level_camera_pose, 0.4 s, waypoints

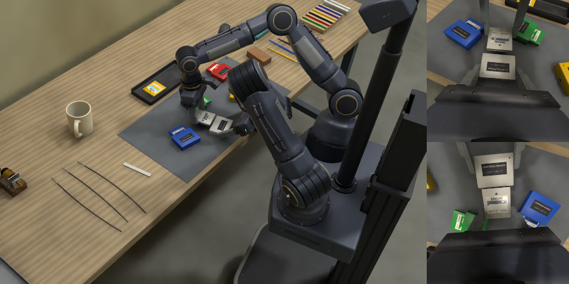R 30 1300 1356, 19 98 -7, -34 0 -94, 56. L 125 1318 1322, -72 65 26, 34 0 94, 78. Base. Camera 1340, 5 73 69, 100 -6 0
R508825589519598493466500406056 L531829580428565526534500594078 B500500500

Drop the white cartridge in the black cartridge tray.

R508822589519598493466500406046 L531830580429565526534500594097
